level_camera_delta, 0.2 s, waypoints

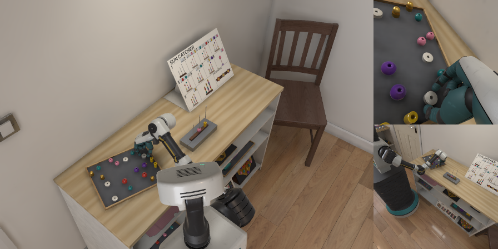R -198 1241 1007, -3 99 -14, -98 0 19, 15, tips 15 26 124, 15 67 126, 7 43 74, -10 40 66, -21 39 60. Base. Camera 2063, 0 72 70, 100 0 0

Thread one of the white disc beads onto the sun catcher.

R500502500500500500495t500504500i500495500m500500500l499500500 B501500500
